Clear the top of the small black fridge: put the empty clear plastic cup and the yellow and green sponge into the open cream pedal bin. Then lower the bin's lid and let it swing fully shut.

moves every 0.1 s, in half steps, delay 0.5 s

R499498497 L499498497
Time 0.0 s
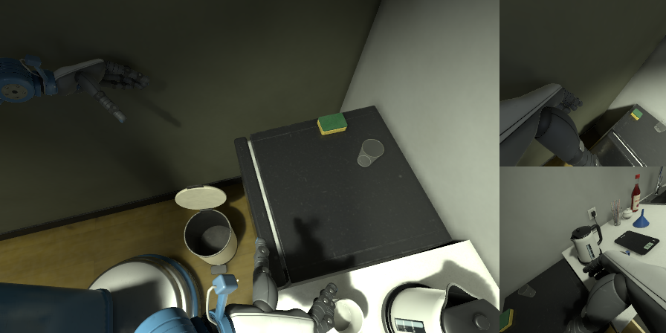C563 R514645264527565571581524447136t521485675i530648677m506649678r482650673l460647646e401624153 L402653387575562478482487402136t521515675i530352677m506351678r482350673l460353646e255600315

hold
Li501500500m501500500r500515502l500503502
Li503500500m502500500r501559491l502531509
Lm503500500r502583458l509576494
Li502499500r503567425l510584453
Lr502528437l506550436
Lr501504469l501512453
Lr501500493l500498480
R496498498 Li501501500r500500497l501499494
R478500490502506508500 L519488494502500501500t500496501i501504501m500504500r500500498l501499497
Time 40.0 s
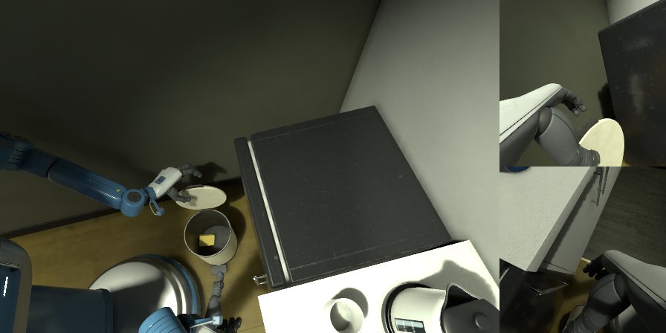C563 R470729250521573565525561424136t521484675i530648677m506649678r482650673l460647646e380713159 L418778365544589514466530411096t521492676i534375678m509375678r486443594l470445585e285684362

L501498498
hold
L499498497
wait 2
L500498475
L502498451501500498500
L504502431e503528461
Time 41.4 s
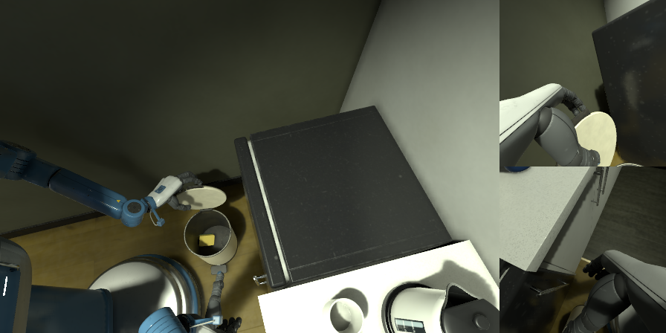C563 R470729250521573565525561424136t521484675i530648677m506649678r482650673l460647646e380713159 L419781353545588514467531411097t521492676i534374678m509375678r486443594l470445585e286691353

L505538429500500496500
L504542434500502496500
L504546434500502496500
L506550439501500494500
L504550443
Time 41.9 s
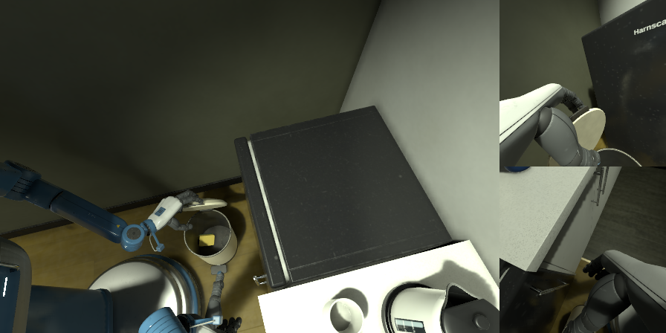C563 R470729250521573565525561424136t521484675i530648677m506649678r482650673l460647646e380713159 L421786334548586516468534411097t521492676i534375678m509375678r486443594l470445585e288698341

L501546453500500496500
L501538462e528514474
L501522478
hold
hold
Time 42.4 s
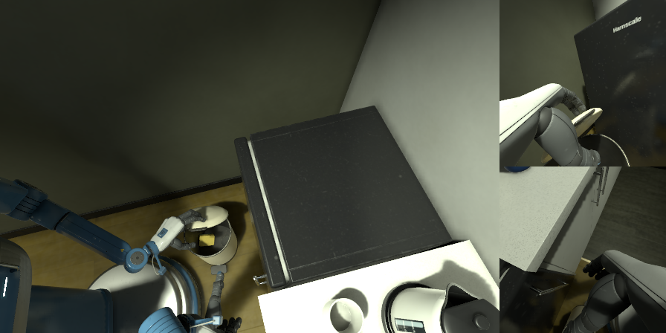C563 R470729250521573565525561424136t521484675i530648677m506649678r482650673l460647646e380713159 L423799317552583517470537412097t521492676i534375678m509375678r486443594l470445585e293705326

Lt501499500
L500498500t501498500
hold
L501486485t500501501i500497500m500497500
L504466459499500502500t500506501i500493500m500493500
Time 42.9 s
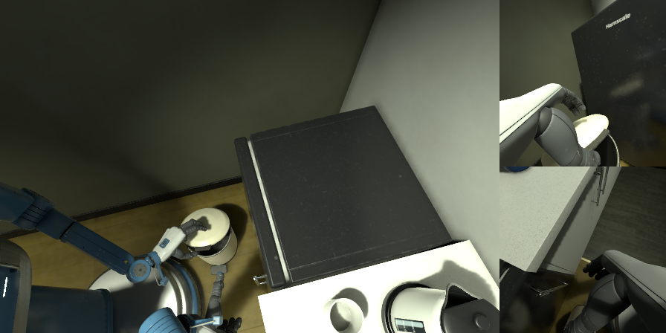C563 R470729250521573565525561425136t521484675i530648677m506649678r482650673l460647646e380713159 L424806310554583517471538412098t521494676i534375678m509375678r486443594l470445585e299708320

L504440443t500510500i500491500m500491500
L505418446500500504500t500511500i500490500m500490500
L504408459499500506500t500508500i500492500m500492500
L504406472t500504500e479492497
L501414485498500504500
L501428494
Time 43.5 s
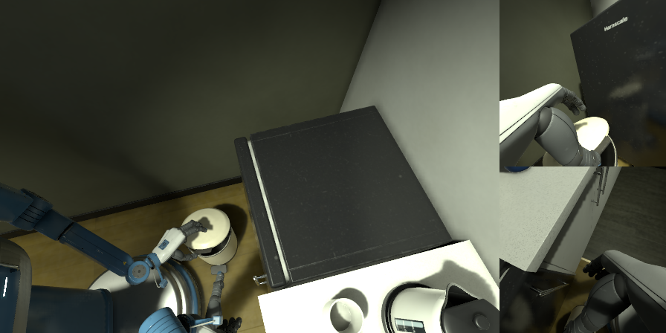C563 R470729250521573565525561425136t521484675i530648677m506649678r482650673l460647646e380713159 L424802307553583516470537412103t521496677i534371678m509371678r486443594l470445585e298708318

L500450500499500502500
hold
L500494500
hold
hold
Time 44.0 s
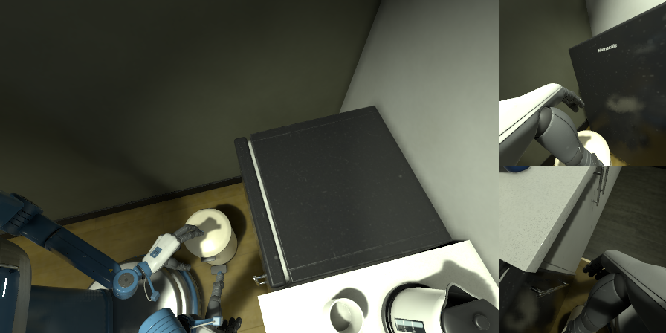C563 R470729250521572565525561425136t521484675i530648677m506649678r482650673l460647646e380713159 L425778297549586515468534411126t521507677i534360678m509360678r486443594l470445585e291706314

hold
hold
hold
hold
hold
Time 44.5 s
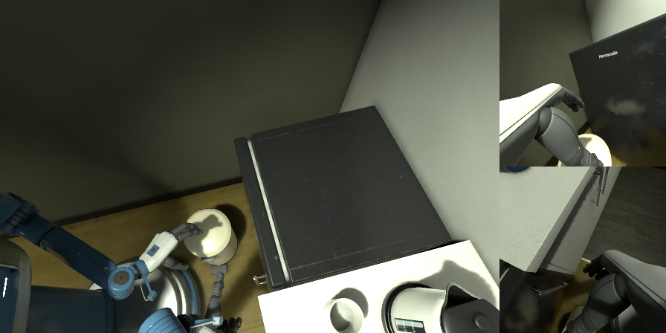C563 R470729250521573565525561425136t521484675i530648677m506649678r482650673l460647646e380713159 L425774297548586515468533411126t521507677i534360678m509360678r486443594l470445585e290706314

hold
hold
hold
hold
hold
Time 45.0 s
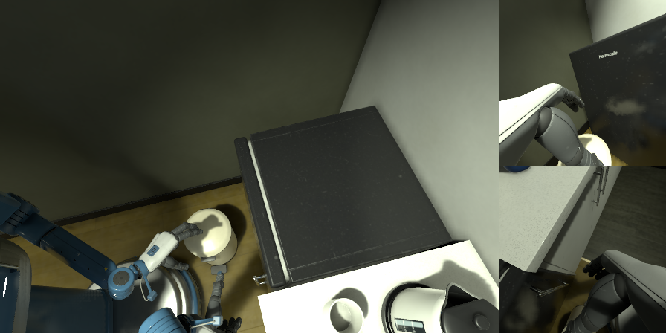C563 R470729250521573565525561425136t521484675i530648677m506649678r482650673l460647646e380713159 L425774297548586515468533411126t521507677i534360678m509360678r486443594l470445585e290706314

hold
hold
hold
hold
hold
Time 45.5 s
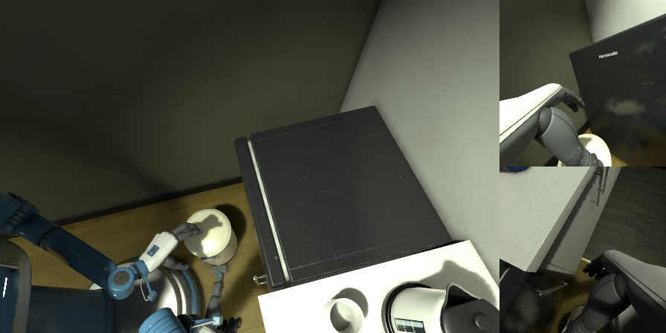C563 R470729250521573565525561425136t521484675i530648677m506649678r482650673l460647646e380713159 L425774297548586515468533411126t521507677i534360678m509360678r486443594l470445585e290706314

done
